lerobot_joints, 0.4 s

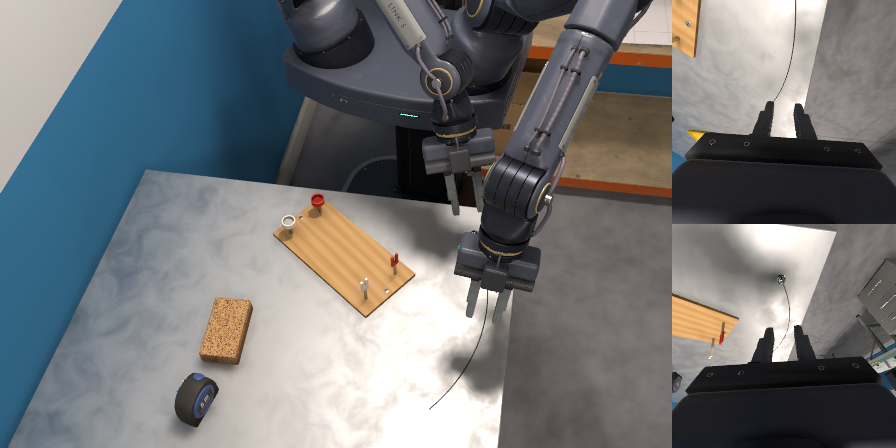R joints -57 58 -3 92 -42 25 71, 400 236 916, 38 29 -88, -35 92 15, 28. L joints 27 39 22 88 -42 40 20, 583 313 911, 32 -5 -95, -9 99 -8, 28. Torso joints 520. Camera 1149 402 1879, -53 -30 -79, -37 92 -10
{"right_j1.pos": -57.3, "right_j2.pos": 57.6, "right_j3.pos": -3.3, "right_j4.pos": 91.9, "right_j5.pos": -41.9, "right_j6.pos": 25.0, "right_j7.pos": 70.8, "right_grip.pos": 26, "left_j1.pos": 27.0, "left_j2.pos": 39.0, "left_j3.pos": 22.5, "left_j4.pos": 87.6, "left_j5.pos": -42.3, "left_j6.pos": 40.3, "left_j7.pos": 20.1, "left_grip.pos": 26, "t1.pos": 519.8}

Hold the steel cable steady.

{"right_j1.pos": -59.8, "right_j2.pos": 68.8, "right_j3.pos": -5.0, "right_j4.pos": 84.7, "right_j5.pos": -47.0, "right_j6.pos": 24.5, "right_j7.pos": 65.5, "right_grip.pos": 26, "left_j1.pos": 25.8, "left_j2.pos": 49.1, "left_j3.pos": 21.6, "left_j4.pos": 80.6, "left_j5.pos": -46.9, "left_j6.pos": 41.1, "left_j7.pos": 8.8, "left_grip.pos": 26, "t1.pos": 519.9}
